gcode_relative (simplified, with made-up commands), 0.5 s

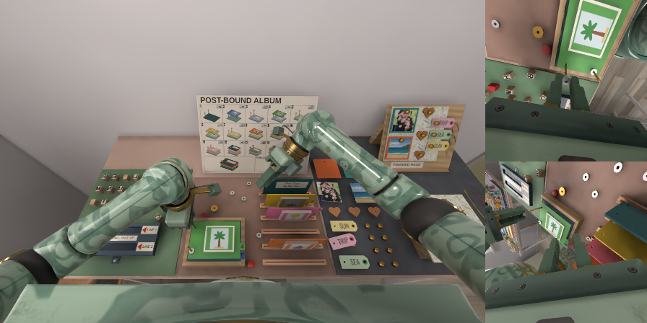R 397 -62 961, -33 57 -76, 46 -61 -65, 25. L 307 148 921, -1 1 -100, -100 -1 1, 14. Base. Head 0 54. Camera 107 0 1472, 58 0 -81, 0 -100 0

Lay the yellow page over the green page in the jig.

T1 G91 G1 X-1.7 Y-64.5 Z-12.7 A7.9 B-17.1 C6.9 S24.5
T2 G91 G1 X0.0 Y0.0 Z0.0 A0.0 B0.0 C0.0 S0.1
